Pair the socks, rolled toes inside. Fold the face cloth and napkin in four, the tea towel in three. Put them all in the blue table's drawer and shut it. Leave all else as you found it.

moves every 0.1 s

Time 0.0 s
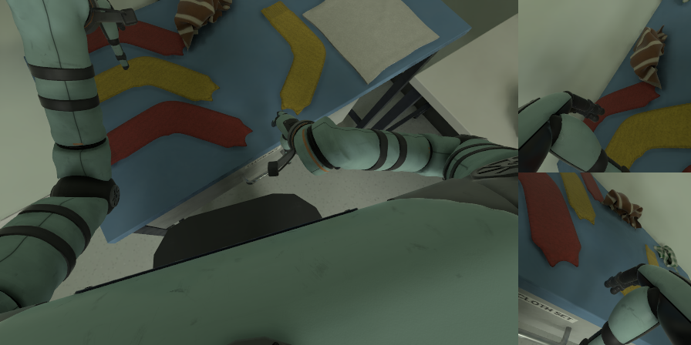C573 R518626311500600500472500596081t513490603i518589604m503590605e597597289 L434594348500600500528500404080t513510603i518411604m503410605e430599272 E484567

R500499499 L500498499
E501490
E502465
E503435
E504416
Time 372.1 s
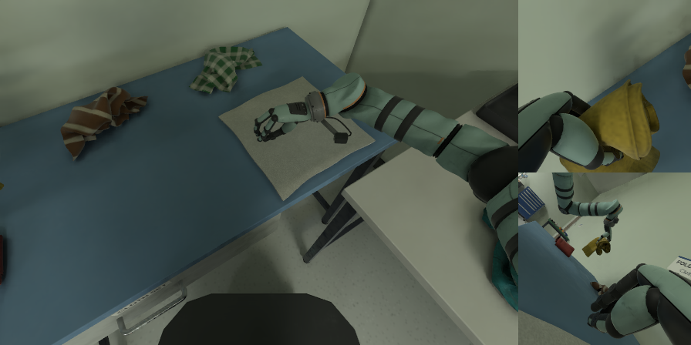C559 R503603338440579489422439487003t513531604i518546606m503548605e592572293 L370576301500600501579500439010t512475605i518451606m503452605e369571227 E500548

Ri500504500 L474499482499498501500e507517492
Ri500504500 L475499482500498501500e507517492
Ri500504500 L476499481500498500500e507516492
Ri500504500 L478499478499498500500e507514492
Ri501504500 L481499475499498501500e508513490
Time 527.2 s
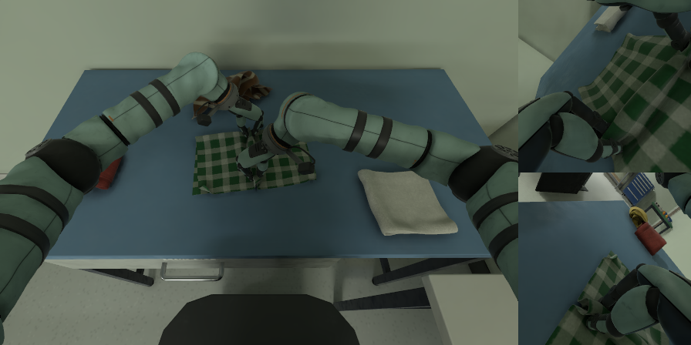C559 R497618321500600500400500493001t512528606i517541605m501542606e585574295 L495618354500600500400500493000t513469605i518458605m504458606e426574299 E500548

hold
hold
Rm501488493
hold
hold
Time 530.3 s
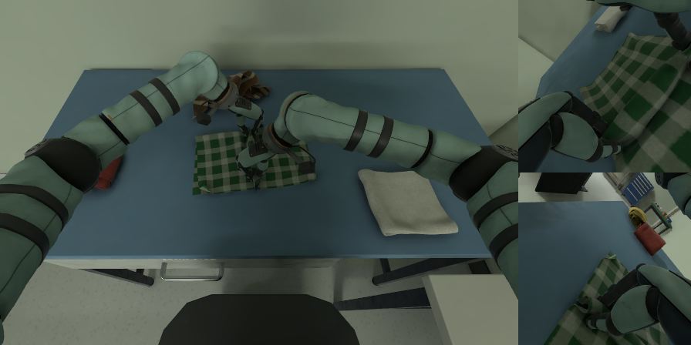C559 R497617321500600500400500493000t513529606i518541605m502542606e586573295 L495617354500600500400500493000t513469605i518458605m505458606e426573299 E500548

R501489498500500501500 L499488498500500498500
R500487498500500501500 L500486498500500498500
R499486499500500502500 L500485498500500498500
R500486499 L500486499500500498500
R500488499499500501500 L500488499500500498500
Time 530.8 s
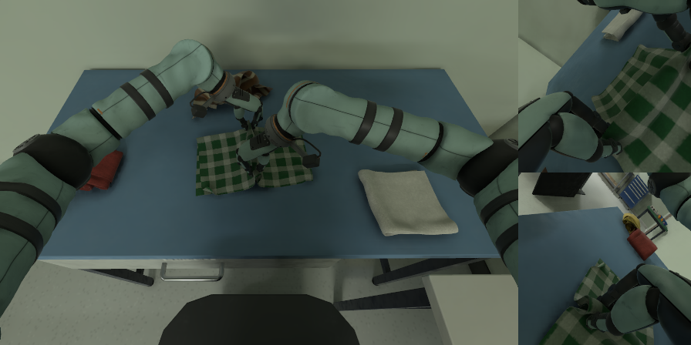C559 R497611321498600500400498493000t513529606i518541605m502542606e587571296 L495611354504600500400504493000t513469605i518458605m505458606e424571299 E500548

R500490499 L500490499
R500493499500500501500 L499493499500500499500
R500496499
L500498499
hold
hold
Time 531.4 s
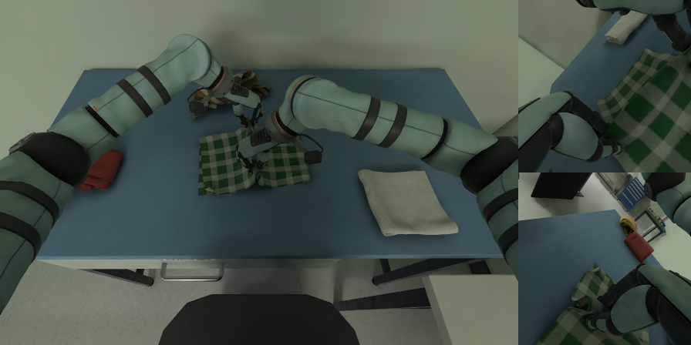C559 R497608321496600499400496493000t513529606i518541605m502542606e588569296 L495609354505600500400505493000t513469605i518458605m505458606e423571299 E500548

R500495499 L500495498500500499500
R500490499500500501500 L500490498501500498500
R500484499500500502500 L499484499501500497500
R500480499500500502500 L499480499500500496500
R500478499500500502500 L500477499500500496500
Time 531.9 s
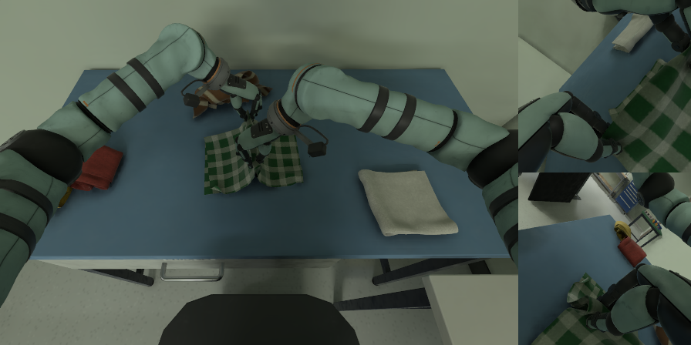C559 R497602321494600499400494493000t513529606i518541605m502542606e588567296 L495603354509600501401509493000t513469605i518458605m505458606e421569299 E500548

R501476499500500502500 L499476499500500496500
R501476499500500502500 L499476499500500496500
R500476499500500502500 L500476499500500496500
R500476499 L500476498500500496500
R500476499499500501500 L499476498501500496500
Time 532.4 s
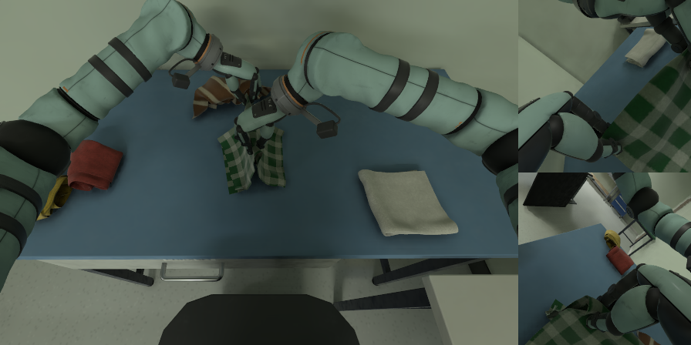C559 R497590321491600499401491493000t513529606i518541605m502542606e590560298 L495590354517599501402517493000t513469605i518458605m505458606e419565300 E500548

R500476499500500501500 L500476499501500496500
R502476498 L501476498500501496500
R506477497 L505477496500501497500
R509479496500501500500 L510479496500501498500
R512481494 L513481495500501498500
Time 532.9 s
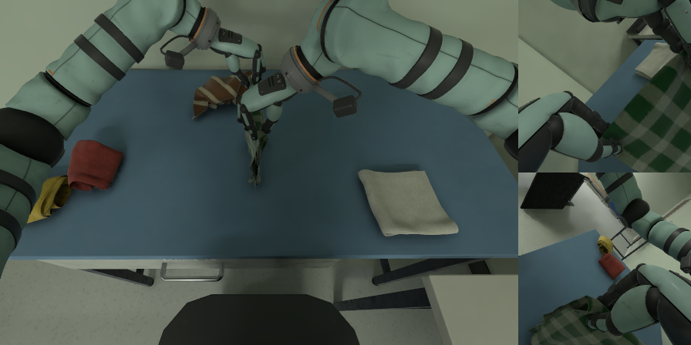C559 R500577320490600499401490494000t513529606i518541605m502542606e592552298 L498577353523597501403523494000t513469605i518458605m505458606e419561301 E500548

R514483494500501500500 L515483493500501498500
R514485494500502499500 L516485493500501498500
R513486493 L515487494500501498500
R511490494 L512489495500501499500
R507493496499500499500 L508493495
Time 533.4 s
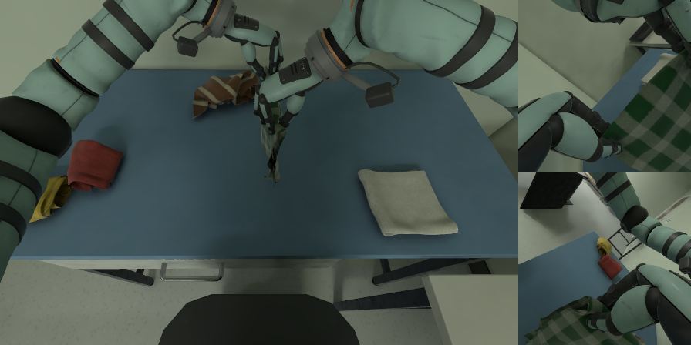C559 R507570317491600499400491496000t513529606i518541605m502542606e599547295 L505570350526597501403526496000t513469605i518458605m505458606e423557303 E500548

R503496498 L504496497
hold
hold
hold
hold
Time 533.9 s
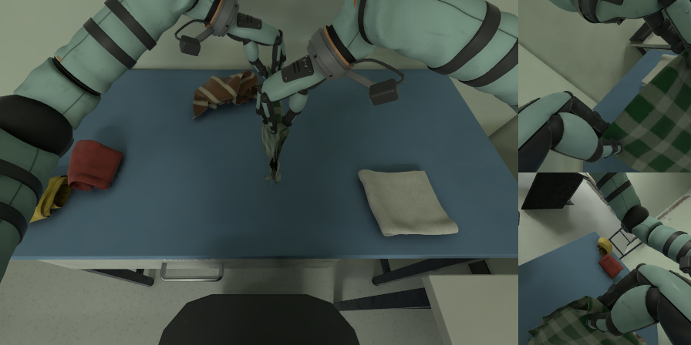C559 R507570317492600499400492496000t513529606i518541605m502542606e599546295 L506570350526597501403526496000t513469605i518458605m505458606e423557303 E500548

hold
hold
hold
hold
hold
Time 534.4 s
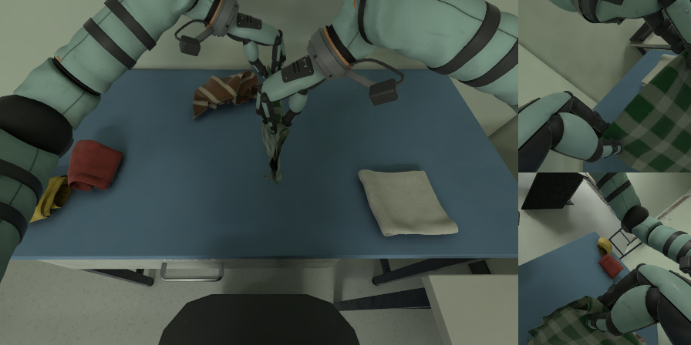C559 R507570317492600499400492496000t513529606i518541605m502542606e599546295 L506570350526597501403526496000t513469605i518458605m505458606e423557303 E500548

hold
hold
hold
hold
hold
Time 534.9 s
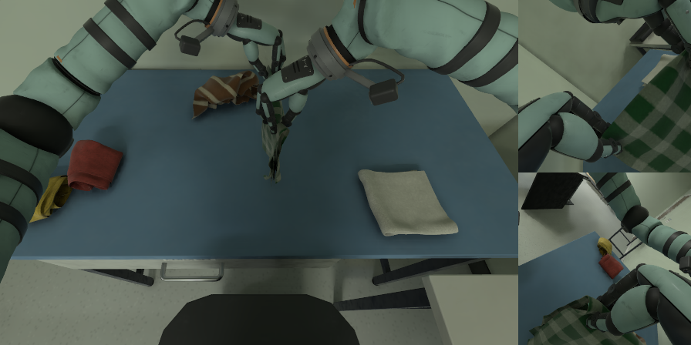C559 R507570317492600499400492496000t513529606i518541605m502542606e599546295 L506570350526597501403526496000t513469605i518458605m505458606e423557303 E500548

hold
hold
R504498498501501500500 L503498498500501500500
R508498497 L508498496
R514499495500501499500 L514499494
R518499493 L518499493
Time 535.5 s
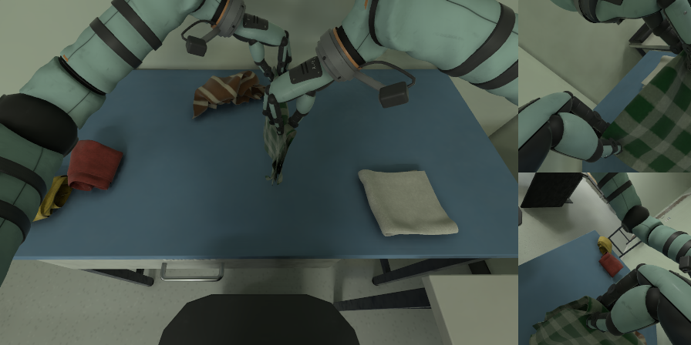C559 R511570316492600500400492497000t513529606i518541605m502542606e602546293 L510570349526597500403526497000t513469605i518458605m505458606e426557304 E500548

R520499493500500499500 L521499493501501500500
R520499492500500498500 L522499492
R520500492500501498500 L522499492500501500500
R520500492500501498500 L521500492
R520500491499501498500 L521500491
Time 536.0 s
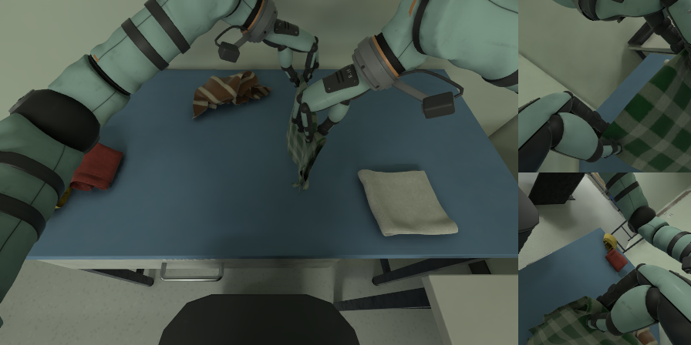C559 R521570313494600500400494499000t513529606i518541605m502542606e612544285 L520570346525597500403525499000t513469605i518458605m505458606e433557305 E500548

R520500491 L520500490500501499500
R520500491500500498500 L520500490
R520500491 L520500491
R519500490500500498500 L520500490
R519501490499501497500 L520501490
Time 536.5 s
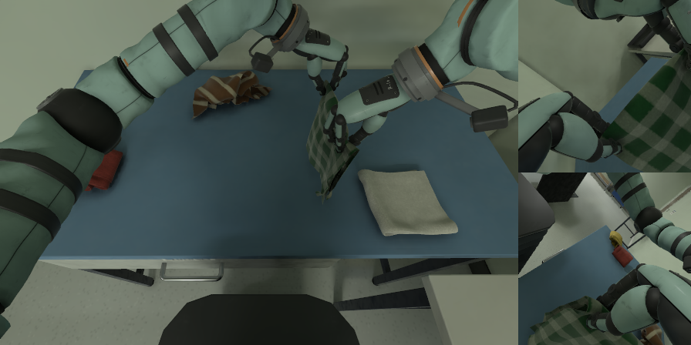C559 R534571308497600500400497500000t513529606i518541605m502542606e620542276 L534571341526597500403526499000t513469605i518458605m505458606e441557306 E500548

R519501490 L520501490501501500500
R519501490500500498500 L520501489
R519502489500500498500 L519502489
R519503489500500498500 L519503489
R518504489500500497500 L519503488
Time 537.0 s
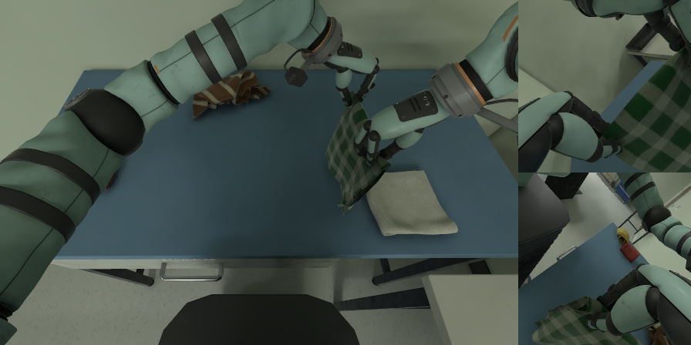C559 R545573303501600500400501500000t513529606i518541605m502542606e627538264 L545574336525597500403525500000t513469605i518458605m505458606e449557305 E500548

R518505489500500497500 L517504488
R517506488 L516505488
R515505489499500498500 L515505488
R511504491 L511504491
R507502493500499498500 L506503494
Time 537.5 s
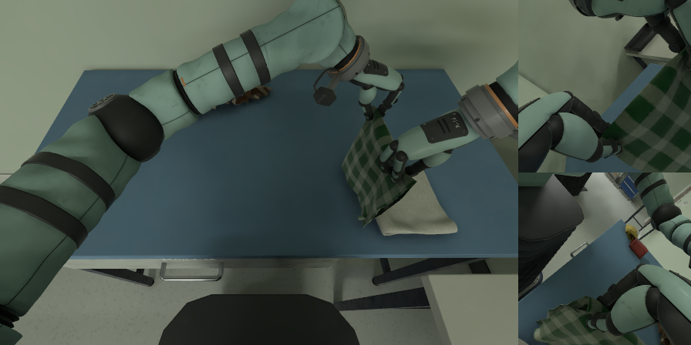C559 R554577297504600499400504500000t513529606i518541605m502542606e630533253 L554577330526597500403526500000t513469605i518458605m505458606e455558304 E500548

R503500496 L502501497
hold
hold
L499498498
hold
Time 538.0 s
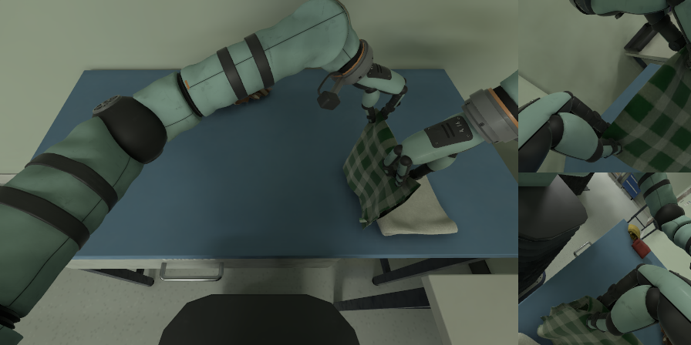C559 R555577296506600499400506500000t513529606i518541605m502542606e631532252 L555578329526597500403526500000t513469605i518458605m505458606e456558304 E500548

hold
hold
hold
hold
R498499499 L498498499
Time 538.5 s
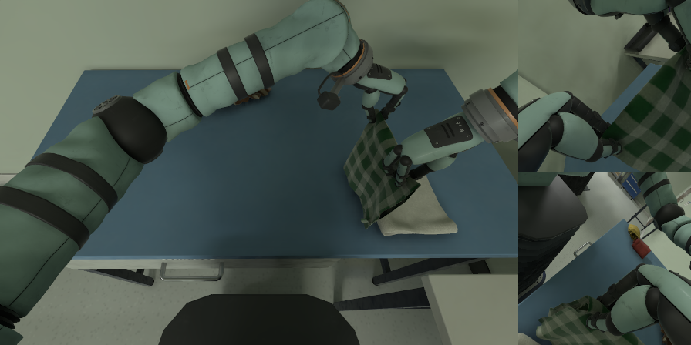C559 R555577297506600499400506500000t513529606i518541605m502542606e631532252 L555578329526597500403526500000t513469605i518458605m505458606e456558304 E500548

L497498499
hold
hold
hold
hold
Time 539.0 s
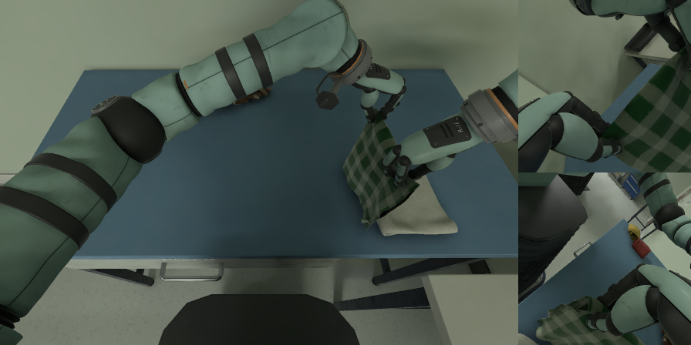C559 R555577297506600499400506500000t513529606i518541605m502542606e630533252 L555577329526597500403526500000t513469605i518458605m505458606e456558304 E500548

hold
hold
hold
hold
hold
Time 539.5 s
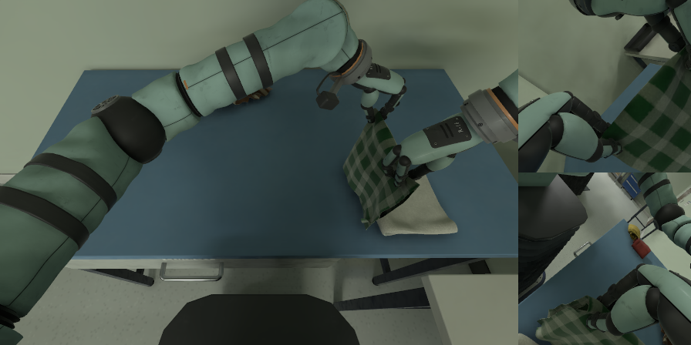C559 R555577297506600499400506500000t513529606i518541605m502542606e630533252 L555577329526597500403526500000t513469605i518458605m505458606e456558304 E500548

R498501499500501499500 L498501499
R496505499500501498500 L496505499500500499500
R492508498500500497500 L492509499500500497500
R489511498500499496500 L489511499500500497500
R487512499501500495500 L488512499500500497500
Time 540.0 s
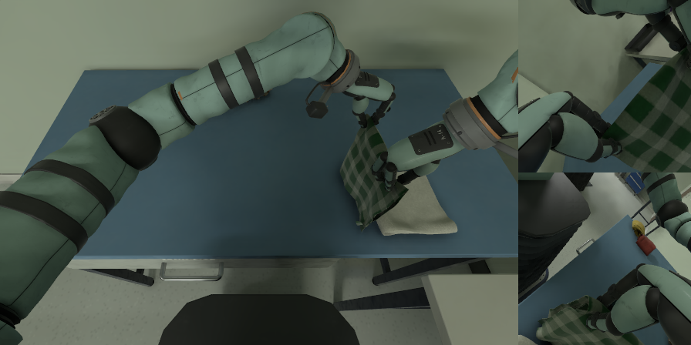C559 R553581296509600499400509500000t513529606i518541605m502542606e629536257 L552581330528596500404528500000t513469605i518458605m505458606e452563304 E500548

R486512499501500495500 L487513499500500497500
R485512499500500496500 L485512498500500498500
R484511498500500496500 L484511498500500498500
R484510498501500496500 L484510499500500497500
R484510499500500496500 L484510499
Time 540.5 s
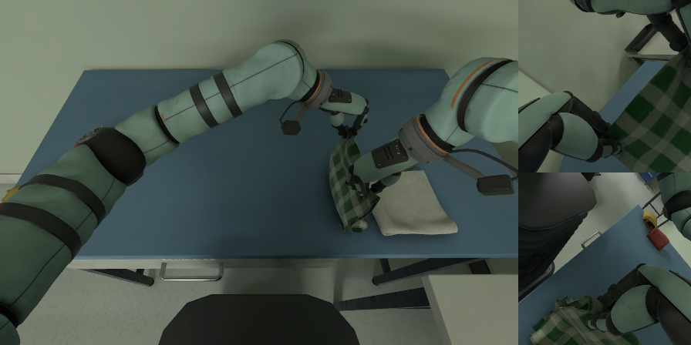C559 R545589296518598500402518500000t513529606i518541605m502542606e625544268 L545589329534594500406534500000t513469605i518458605m505458606e444571301 E500548

R483510499500500496500 L483510499499500498500
R483509499501500495500 L483510499499500497500
R484510499500500495500 L484510499500500497500
R484510498500500496500 L484510499500500498500
R484511498500500496500 L484511499500500498500
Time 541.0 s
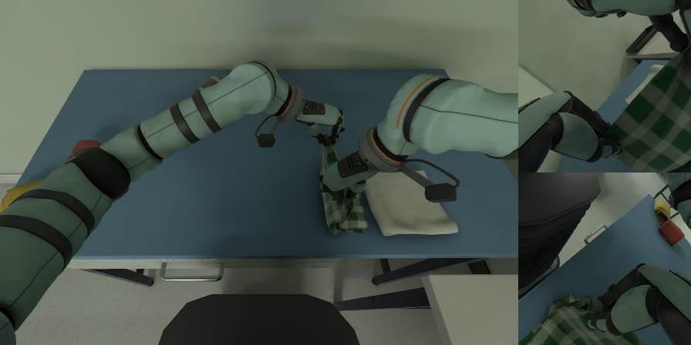C559 R536595296527596499404527500000t513529606i518541605m502542606e617549279 L536595329538593500407538500000t513469605i518458605m505458606e435578298 E500548

R484511499500500495500 L485511498500500497500
R484511499501500495500 L485511499500500497500
R484511499501500495500 L485511499500501497500
R485511499500500495500 L485511499500501497500
R485511498500500495500 L484511499500500498500
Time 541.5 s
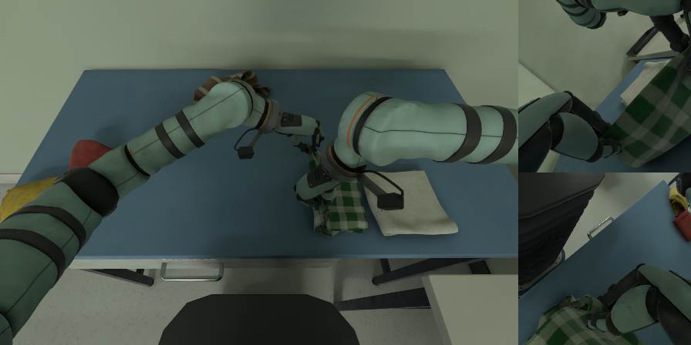C559 R528602296536593499407536500000t513528606i518541605m502542606e606554289 L528602329543590500410543500000t513469605i518458605m505458606e429585293 E500548

R484511498500500495500 L484511499500500498500
R484510499501500495500 L485511499500500497500
R484510499501500496500 L484511499
R484510499500500496500e478510510 L484510499500500498500
R484509499500500496500 L484509499500500498500
